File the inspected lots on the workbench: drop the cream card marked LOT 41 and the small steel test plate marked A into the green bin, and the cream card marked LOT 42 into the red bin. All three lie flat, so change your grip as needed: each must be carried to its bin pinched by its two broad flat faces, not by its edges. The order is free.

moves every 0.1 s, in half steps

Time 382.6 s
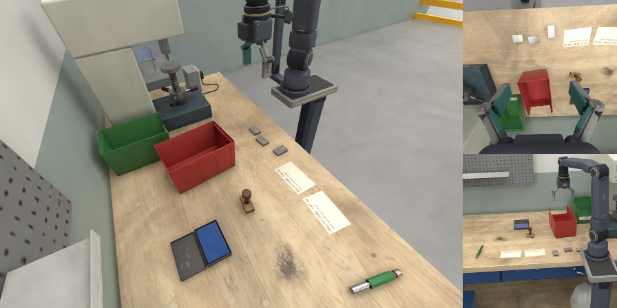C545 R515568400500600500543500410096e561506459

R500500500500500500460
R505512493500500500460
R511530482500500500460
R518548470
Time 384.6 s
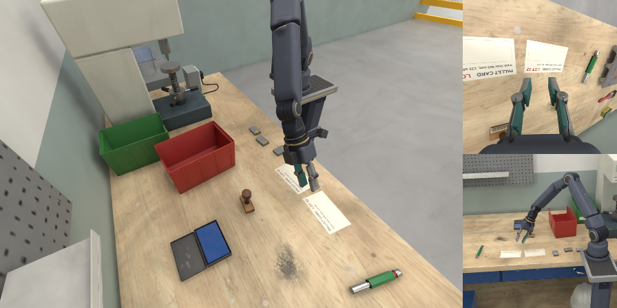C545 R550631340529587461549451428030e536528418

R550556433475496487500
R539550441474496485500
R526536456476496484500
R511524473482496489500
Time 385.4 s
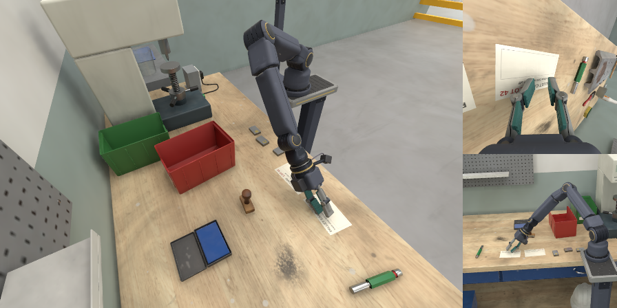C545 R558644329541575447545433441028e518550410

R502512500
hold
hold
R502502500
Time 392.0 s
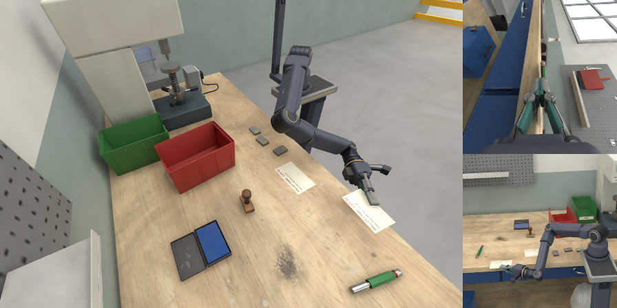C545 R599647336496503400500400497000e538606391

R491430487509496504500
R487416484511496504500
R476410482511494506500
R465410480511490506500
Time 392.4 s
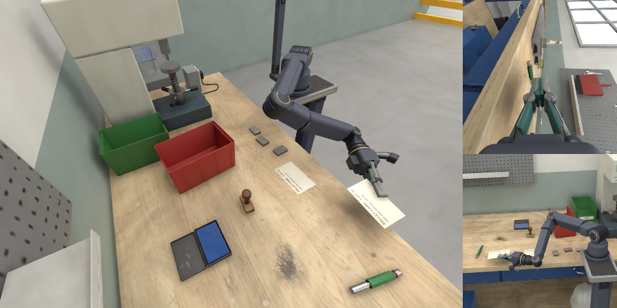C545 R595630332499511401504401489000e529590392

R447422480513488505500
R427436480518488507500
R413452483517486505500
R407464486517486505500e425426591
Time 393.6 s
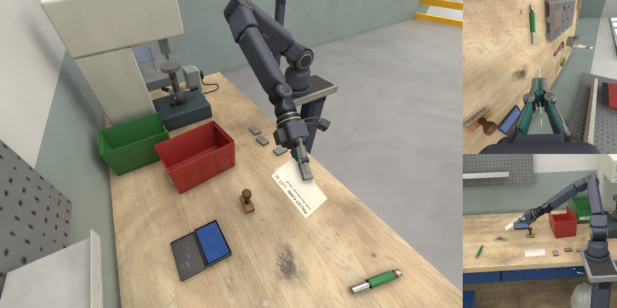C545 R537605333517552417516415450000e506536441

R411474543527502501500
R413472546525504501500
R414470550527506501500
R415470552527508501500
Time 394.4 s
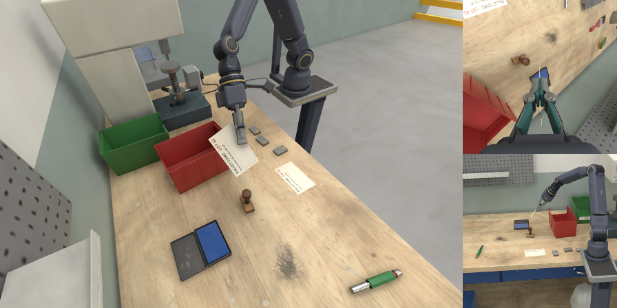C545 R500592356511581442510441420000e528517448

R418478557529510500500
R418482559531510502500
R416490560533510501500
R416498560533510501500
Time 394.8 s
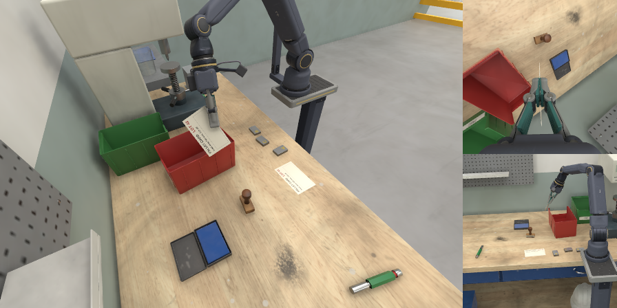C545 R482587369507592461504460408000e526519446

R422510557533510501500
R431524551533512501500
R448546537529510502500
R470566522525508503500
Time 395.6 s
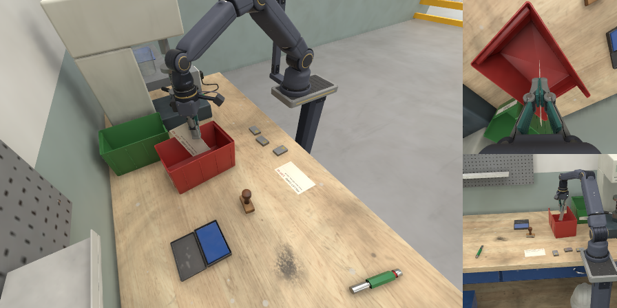C545 R466610381502600495491496400000e516530434

R505558497509504502500
R505540497506502501500e490516490
R502520500
hold
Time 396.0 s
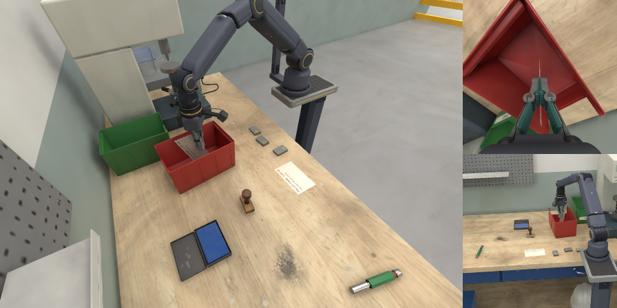C545 R467619381500600500489500401000e514534431

hold
hold
R500500500500500500524
hold
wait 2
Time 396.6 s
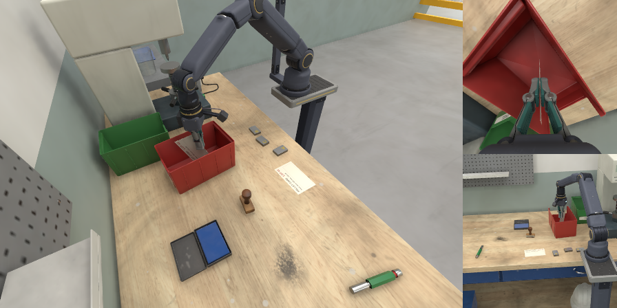C545 R467620381500600500489500401005e514534431

hold
hold
hold
hold
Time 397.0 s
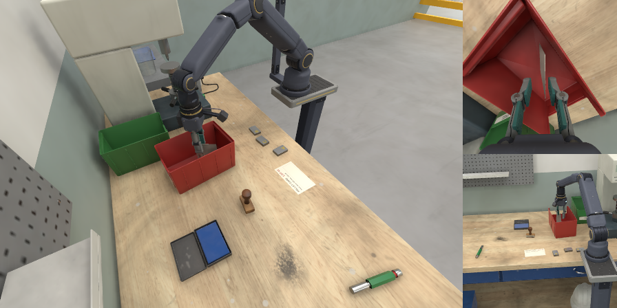C545 R467620381500600500490500401030e514534431

hold
hold
R500480500
R502460500
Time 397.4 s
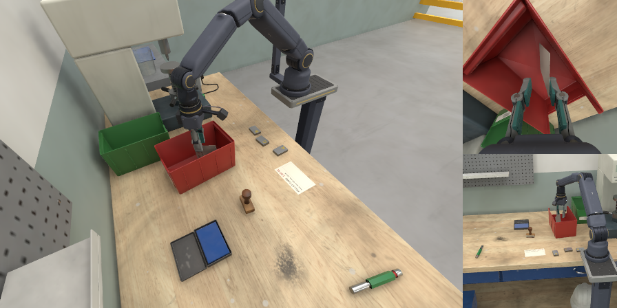C545 R467617381500600500490500401030e514533431

R515456505496496499500
R529462511493490497500
R543466501491484496500
R556468485489482494500
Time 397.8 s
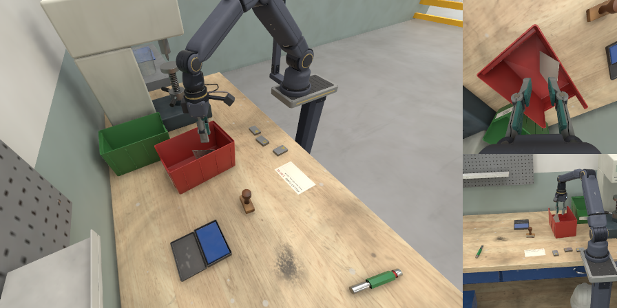C545 R474608381503600494498494400030e519527436

R571472465486480493500
R581476449484478493500
R586484442484478493500
R589494443484478491500
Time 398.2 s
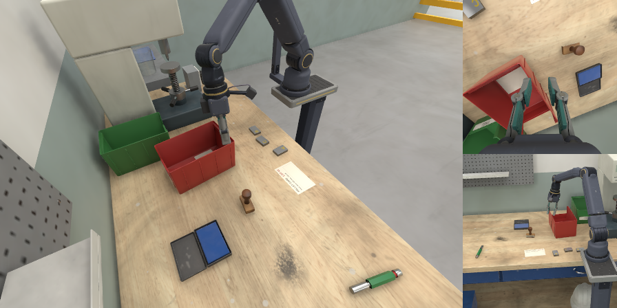C545 R492604370509598484514483402030e525522438

R592506449480478492500
R593520457478478492500
R592534469476480493500
R589548478474480493500
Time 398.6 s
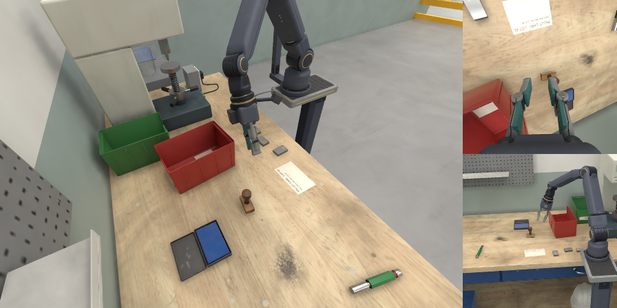C545 R513609362518594470528466410030e528520439

R585558487472480493500
R580566494472480491500
R572574502472480491500
R565580507474480491500
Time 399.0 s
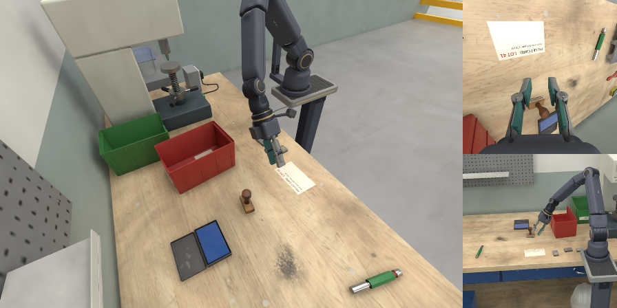C545 R530625361529585455538447425030e520524441

R557578511476480493500
R549570512478482494500
R539558510483484495500
R528546509487488497500
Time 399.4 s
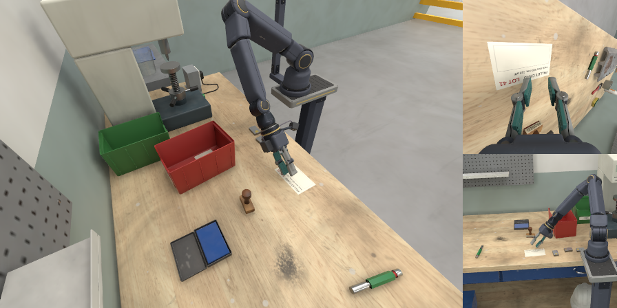C545 R540639363539576448545435439030e503540442

R517534505493494497500
R505526503
R500522502
R500518500
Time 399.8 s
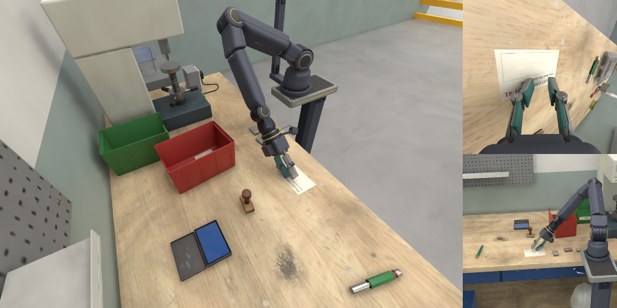C545 R541644364540575447546434441028e499547441

R502514498
hold
hold
hold
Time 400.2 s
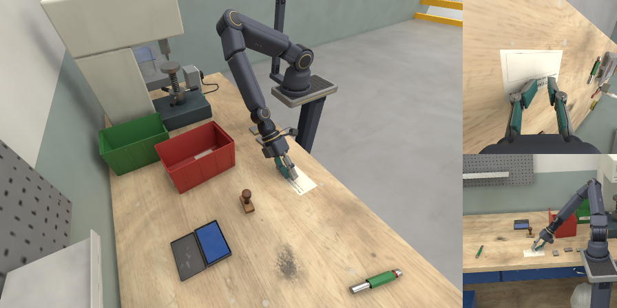C545 R541645363540575447546434441028e498548441

R514500491
R533500479
R551500471498500498500
R561500467
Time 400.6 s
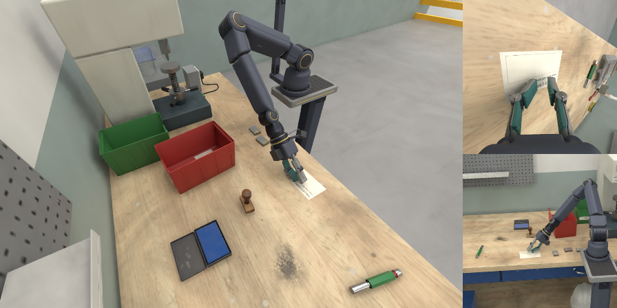C545 R549645359540574446545433441028e500548435

R570500463498500498500
R572500461497500496500
R572502461497500496500
R572500463495500497500
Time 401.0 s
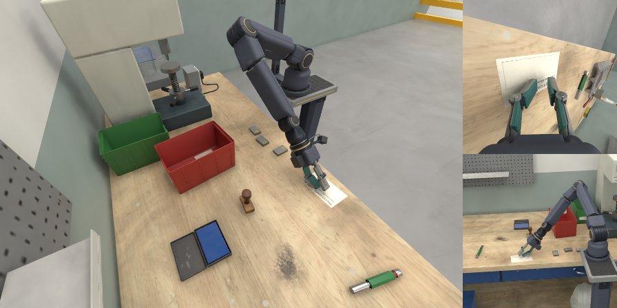C545 R565645350542573445544431442028e506550423

R572500463
R572500461498500498500
R568500464498500498500
R559500470495500497500
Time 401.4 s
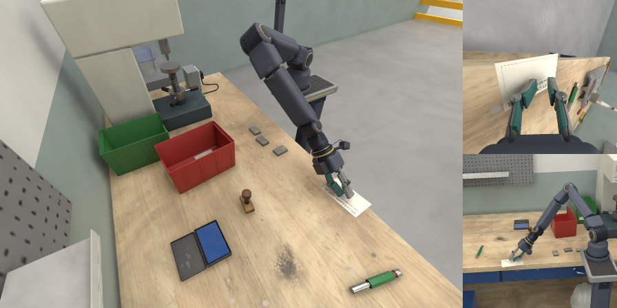C545 R580645342543571444543429444028e516551411

R546500474
R535500481
R518500490
hold
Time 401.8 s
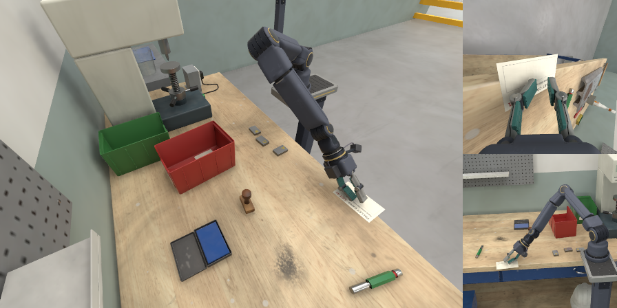C545 R586645339543570443543429445028e521553406

R500502500
hold
R500498500
R500476500496504499500
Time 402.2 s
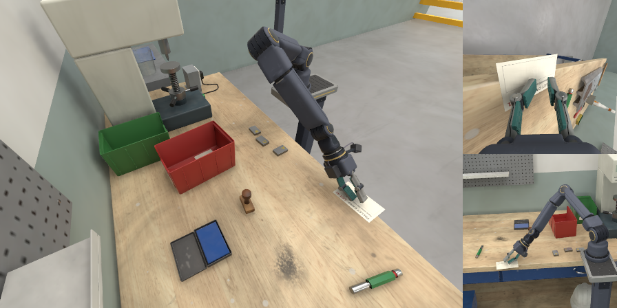C545 R587644339543570443542428445028e521553406

R502456500491508498500
R509458502487510495500e493486516
R516472507484512493500e485510505
R525484511480518492500e480542492
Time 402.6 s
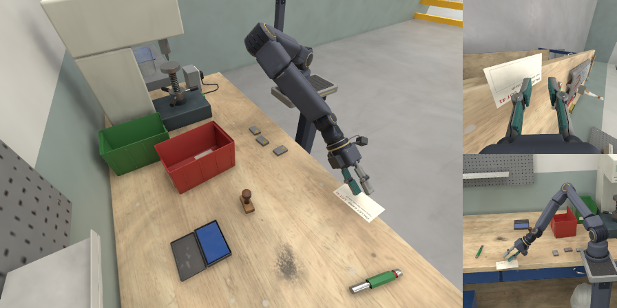C545 R589636340540561432535421449030e519551408

R532496516476520493500e483566477
R536504517472522491500e495582464
R538508519471522489500e510592457
R538510519471522489500e525598454
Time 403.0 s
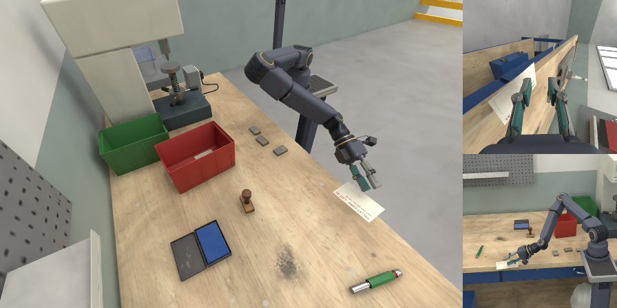C545 R597637344531543415521410462030e518567402

R536514517472524491500
R532518516472524491500
R527520513471524489500
R520526510474522491500
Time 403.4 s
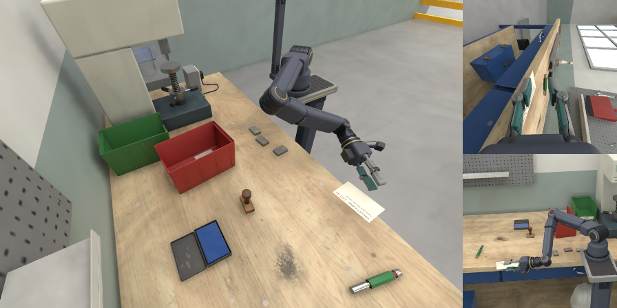C545 R604641347517522404509403479030e528589392

R514532507474522491500
R507534505476520493500
R500530502480516494500
R496522499487512495500
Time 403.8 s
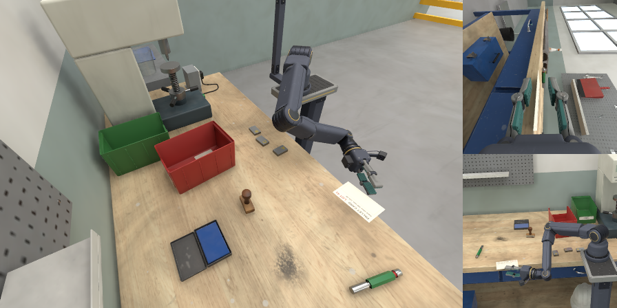C545 R605648348505506400502400494030e539605390

R491516498491508496500
R482508493
R475502489
R471500486
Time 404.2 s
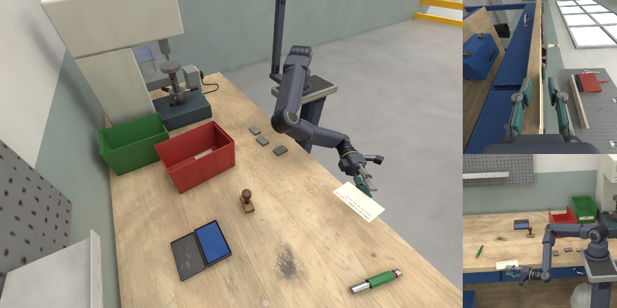C545 R601649346502503400500400497030e538608391

R469500486
R471500486
R480500490
R487500495
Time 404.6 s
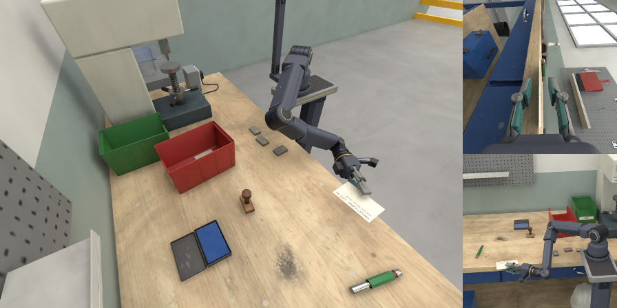C545 R595649344502503400500400497030e533605392

hold
hold
hold
R500500500500500500470
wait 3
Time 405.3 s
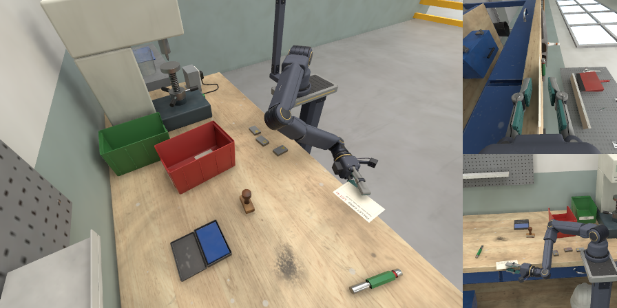C545 R595649344502503400500400497027e533605392

hold
hold
hold
hold
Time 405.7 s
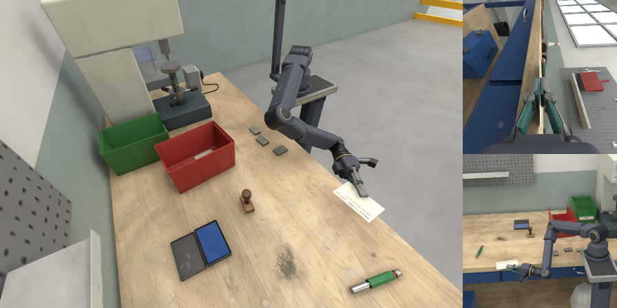C545 R595649344502503400500400497000e533605392

hold
hold
R498478498
R495452497504498501500
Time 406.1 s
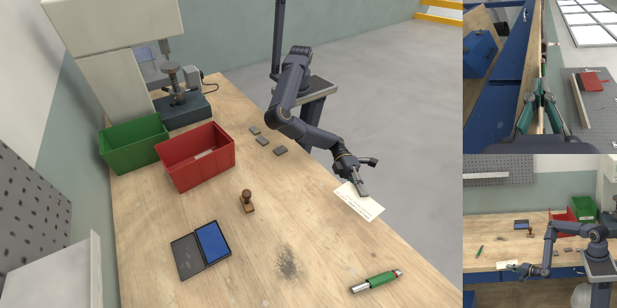C545 R595647344502503400500400497000e532604392

R491430494506496501500
R486414493506494499500
R484402491506494499500
R482400491508494498500
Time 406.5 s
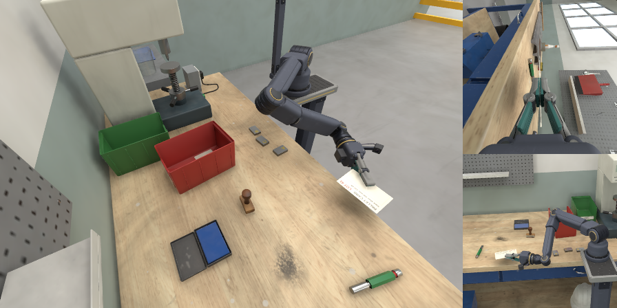C545 R592629342506508401500400492000e524587395

R468404494509496496500
R453412497509500492500
R433426501510502488500
R418442506511504483500
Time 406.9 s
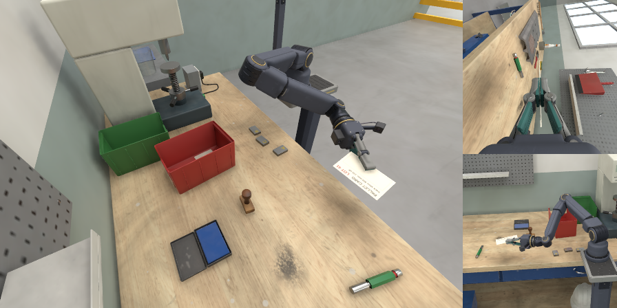C545 R582610342508516402495401484000e511568407

R408456510512506479500
R402470512512508477500
R398480512511510475500e439484612
R396486513511510475500e450492614
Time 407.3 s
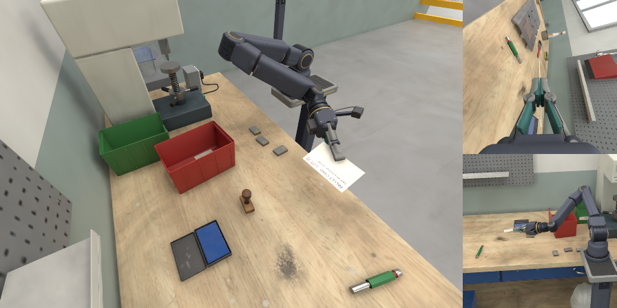C545 R561603344506524403477406475000e496559431

R396492513509510476500e461494610
R395496515510512478500e472494606
R395498517512512477500e483494597
R397498517511514475500
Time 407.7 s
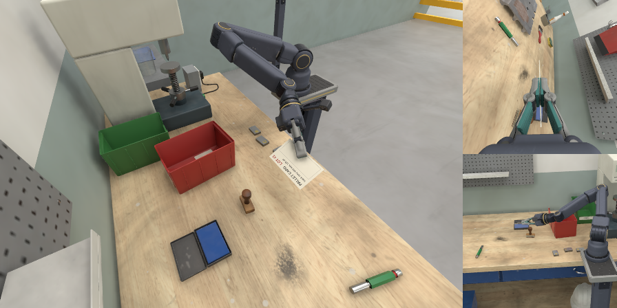C545 R538602347503531405458414470000e490558454

R398496519510514478500
R396494521508516480500
R397492523508518480500
R399490525508518480500
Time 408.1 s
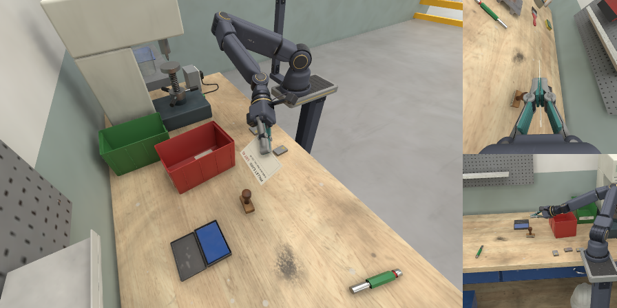C545 R515600352498538407441425471000e491554470

R399490527508518480500
R399488527509520482500
R399484527509520482500
R400482528507522484500
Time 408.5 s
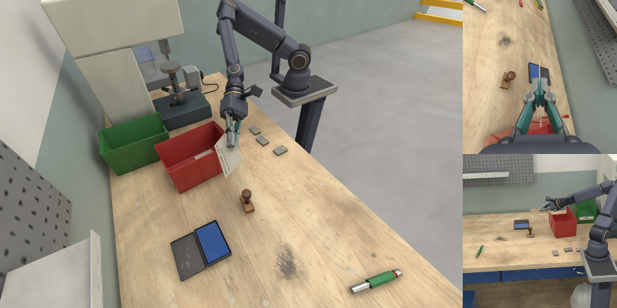C545 R493597358491544411427436476000e498543477

R400482530507524484500
R400482532507524486500
R403480534505524487500
R403478534505526487500
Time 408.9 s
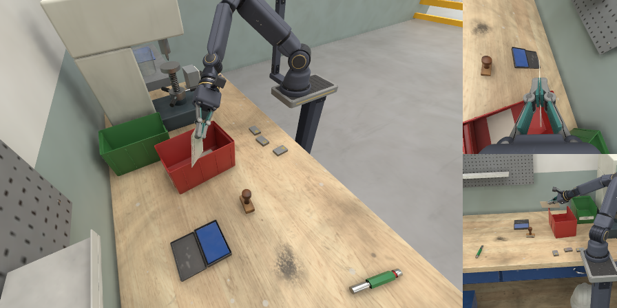C545 R471593365481550415417446487000e507532475

R403476536507526486500
R405474536508526488500
R406474537506528489500
R404474538506530489500
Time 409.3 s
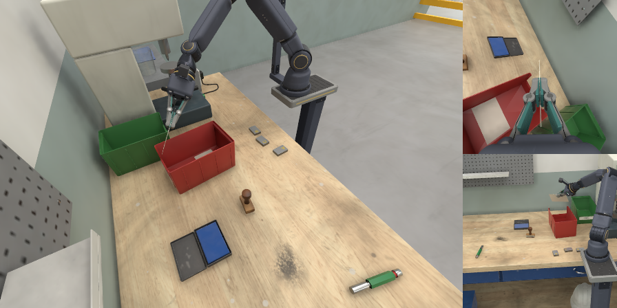C545 R450588373471556423410456502000e514524464

R404478540508530488500
R404482542508530488500
R404488542508532488500
R405494544508532488500
